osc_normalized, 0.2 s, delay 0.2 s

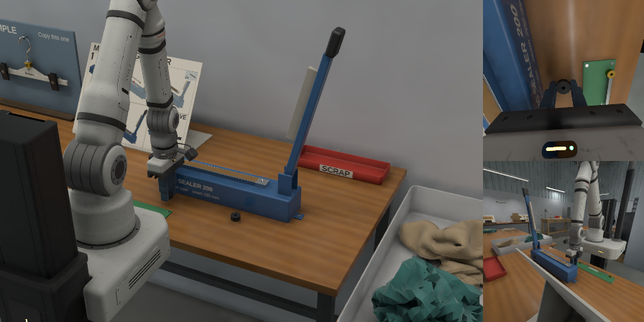R 384 33 826, -2 -1 -100, -100 3 2, 25. Base. Camera -928 -828 1803, 78 38 -49, 43 -90 -1

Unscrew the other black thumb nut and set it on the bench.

[0.000, -0.002, -0.003, 0.000, 0.000, 0.000, 0.70, 0.000, 0.000, 0.000]
